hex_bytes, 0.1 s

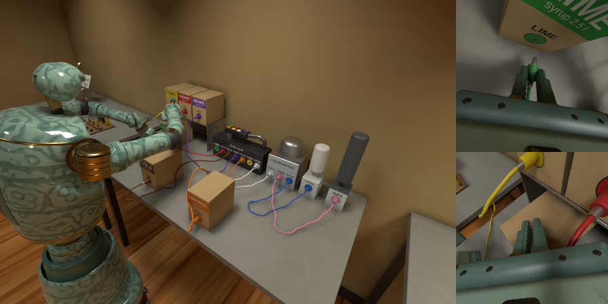R -332 557 1300, -27 57 78, 94 -1 33, 6. L -396 680 1217, 57 80 22, 71 -34 -61, 16. Base. Camera 732, 2 51 86, 100 -4 0

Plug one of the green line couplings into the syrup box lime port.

800800800800800800ECE800800800800800800FF5800800800
